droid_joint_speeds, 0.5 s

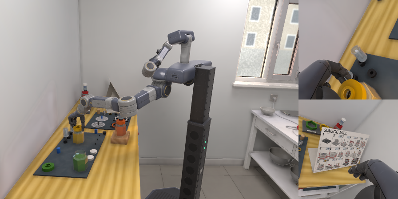R joints -36 103 47 110 -80 -115 -67, 416 -264 402, 0 0 -100, 100 0 0, 96, tips 15 -12 123, 21 106 124, 4 106 125, -13 107 122, -28 104 102. L joints 81 82 -96 79 86 -46 -5, 519 470 110, 0 0 -100, -100 6 0, 67, tips 15 -6 125, 23 -88 125, 6 -87 125, -10 -40 65, -22 -39 59. Torso joints 638. Base. Camera -525 1395 739, 48 -83 -30, -86 -51 6

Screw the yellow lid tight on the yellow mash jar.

[0.00, 0.00, 0.00, 0.00, 0.00, 0.00, 0.00, 0.00, 0.000, 0.000, 0.000, 0.000, 0.000, 0.000, 0.000, 0.000, 0.000, 0.000, 0.000, 0.000, 0.000, 0.000, 0.000, -0.22, 0.04, -0.08, 0.29, -1.20, -0.59, 2.34, 0.29, 0.000, 0.000, 0.000, 0.000, 0.000, 0.000, 0.000, 0.000, 0.000, 0.000, 0.000, 0.000, 0.000, 0.000, 0.000, 0.000, 0.000, 0.000, 0.000]
